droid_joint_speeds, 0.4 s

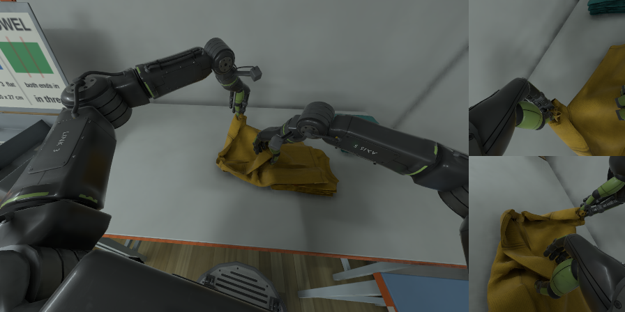R joints 87 27 -84 102 -106 61 -156, 484 19 61, 0 0 -100, 60 80 -1, 49, tips 15 15 124, 21 79 125, 4 79 125, -12 80 121, -28 82 109. L joints 99 33 -88 78 81 -70 30, 613 143 135, -9 2 -100, -95 29 9, 0, tips 15 -39 125, 21 -52 126, 5 -51 126, -12 -47 121, -28 -49 109. Torso joints 292. Base. Camera 100 22 460, 65 18 -73, 27 -96 0

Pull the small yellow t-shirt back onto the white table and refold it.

[-0.02, 0.00, -0.01, 0.00, -0.02, -0.01, 0.00, 0.60, 0.000, 0.015, 0.000, 0.000, -0.013, 0.000, 0.000, -0.013, 0.000, 0.000, -0.013, 0.000, 0.000, -0.008, 0.000, 0.00, 0.00, 0.00, 0.00, 0.00, 0.00, 0.00, 1.00, 0.000, 0.000, 0.000, 0.000, 0.000, 0.000, 0.000, 0.000, 0.000, 0.000, 0.000, 0.000, 0.000, 0.000, 0.000, 0.000, 0.000, 0.000, 0.000]
